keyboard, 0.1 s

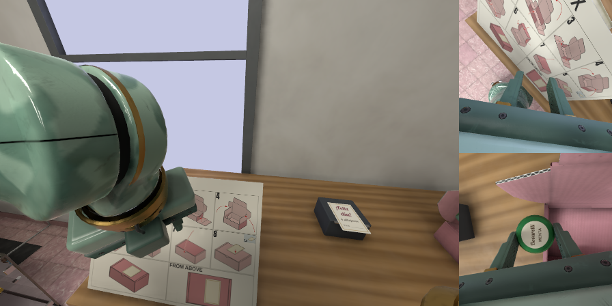R 663 342 285, -1 92 40, 99 6 -10, 57. L -109 222 166, -11 92 38, 87 -10 48, 40. Base. Camera 484, 0 44 90, 100 0 0

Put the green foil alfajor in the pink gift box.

R> d23 f4 s6 e2 x2
